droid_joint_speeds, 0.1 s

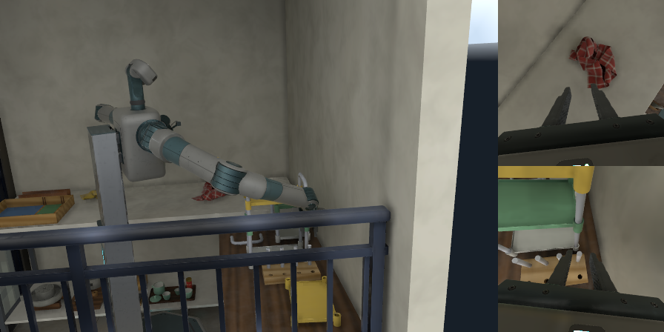R joints 60 72 -83 79 -58 47 -69, 610 -504 192, 33 49 -81, 82 -57 0, 39. L joints 84 107 -99 140 -123 67 65, 370 545 325, 40 17 -90, 41 -91 0, 46. Torso joints 843. Base. Camera -283 -1939 972, 39 88 -27, 91 -41 -5

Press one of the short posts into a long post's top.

[-0.13, -0.15, 0.02, -0.16, 0.05, -0.09, -0.12, 0.69, 0.00, 0.00, 0.00, -0.01, 0.00, 0.00, 0.00, 0.64, 0.001, 0.000, 0.000, 0.00]
